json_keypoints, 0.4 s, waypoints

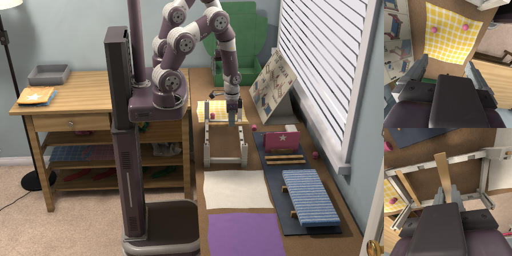R 345 -95 907, 2 -1 -100, -11 -99 1, 19. L 362 286 993, 0 -1 -100, -100 -1 0, 94. Base. Camera 50 -1794 1876, 6 86 -50, 100 -8 -2
{"right": {"points": [343.3, -94.3, 1026.7, 347.4, -76.1, 906.6, 343.1, -114.7, 906.8]}, "left": {"points": [362.6, 286.9, 1113.2, 305.1, 285.6, 993.4, 419.1, 286.9, 993.0]}, "base": [0.0, 0.0, 0.000]}

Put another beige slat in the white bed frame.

{"right": {"points": [329.0, -27.0, 994.8, 331.8, -17.0, 874.8, 329.7, -36.9, 874.7]}, "left": {"points": [362.4, 287.0, 1113.2, 305.0, 285.7, 993.4, 419.0, 287.0, 993.0]}, "base": [-0.4, 0.0, 0.000]}
